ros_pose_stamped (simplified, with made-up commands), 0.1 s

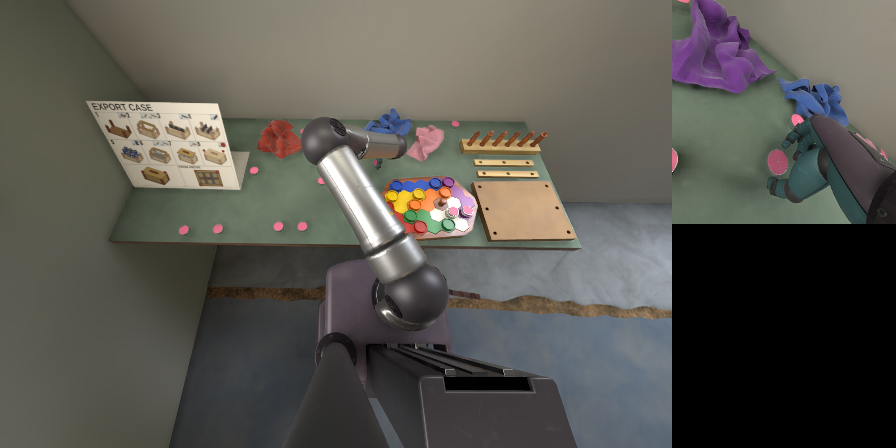R 646 -21 25, 0 0 -100, 100 -1 0, 30, tips 15 16 125, 15 78 126, 6 43 74, -10 40 66, -21 39 59. Base. Camera 2 155 797, 41 0 -91, 0 -100 0
pose: {position: {x: 0.6464, y: -0.0214, z: 0.0255}, orientation: {x: -0.709, y: -0.705, z: -0.002, w: 0.001}}
gripper: {position: 0.0301}
thumb: {thumb_x: 0.0151, thumb_y: 0.0155, thumb_z: 0.1245}
index: {index_x: 0.0149, index_y: 0.0779, index_z: 0.1258}
middle: {middle_x: 0.0064, middle_y: 0.0434, middle_z: 0.0739}
ring: {ring_x: -0.0102, ring_y: 0.0403, ring_z: 0.0658}
little: {little_x: -0.0212, little_y: 0.0393, little_z: 0.0593}
base: {forward: 0.0000, left: 0.0000, turn_left: 0.000}

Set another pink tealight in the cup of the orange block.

pose: {position: {x: 0.6462, y: -0.0211, z: 0.0186}, orientation: {x: -0.709, y: -0.705, z: -0.002, w: 0.001}}
thumb: {thumb_x: 0.0150, thumb_y: 0.0157, thumb_z: 0.1245}
index: {index_x: 0.0149, index_y: 0.0777, index_z: 0.1258}
middle: {middle_x: 0.0064, middle_y: 0.0438, middle_z: 0.0732}
ring: {ring_x: -0.0102, ring_y: 0.0407, ring_z: 0.0655}
little: {little_x: -0.0217, little_y: 0.0392, little_z: 0.0594}
